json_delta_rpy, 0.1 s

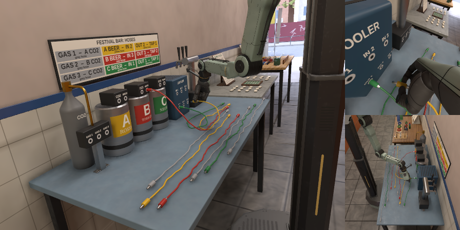R 477 -368 900, 35 31 -89, -12 -92 -37, 1, tips 23 41 128, 25 69 130, 8 54 75, -13 51 67. Base. Camera 130 1064 1309, 32 -90 -31, -95 -31 -9

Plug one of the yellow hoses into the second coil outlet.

{"arm": {"position": {"x": 10.4, "y": -10.4, "z": -8.9}, "rotation": {"roll": -0.6, "pitch": -1.1, "yaw": -1.4}, "grip": 0.00}}
